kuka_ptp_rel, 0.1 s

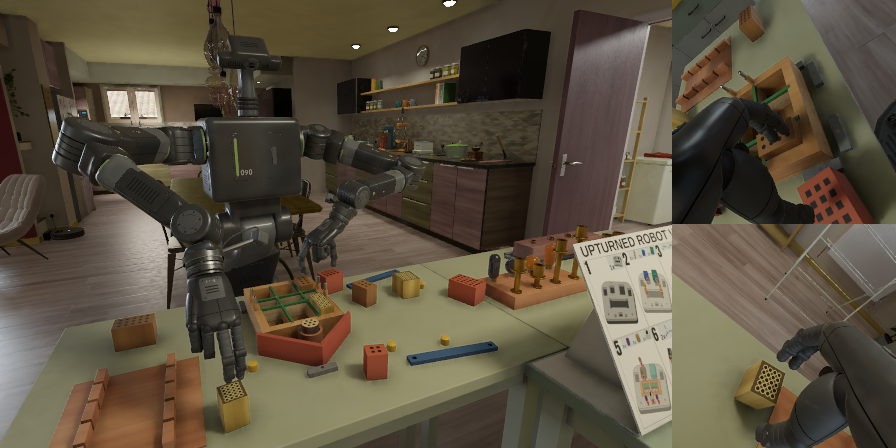R joints 96 37 -121 79 -117 41 -115, 614 -242 102, -1 -1 -100, 100 -4 -1, 66, tips 15 6 125, 24 87 126, 6 87 126, -10 40 66, -21 40 59. L joints 62 52 -84 125 78 -51 -20, 301 80 90, 0 0 -100, -3 100 0, 76, tips 15 -1 124, 24 -92 125, 7 -92 125, -10 -40 65, -21 -39 57. Torso joints 355. Base. Camera 1147 -336 462, -84 47 -26, 49 87 -1

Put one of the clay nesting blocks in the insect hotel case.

R: PTP_REL {A1 -0.71, A2 -0.80, A3 0.14, A4 -2.03, A5 1.15, A6 -0.69, A7 -1.43}
R: GRIP(65.6)
L: PTP_REL {A1 -1.12, A2 2.08, A3 -0.10, A4 0.78, A5 -1.30, A6 1.37, A7 0.00}
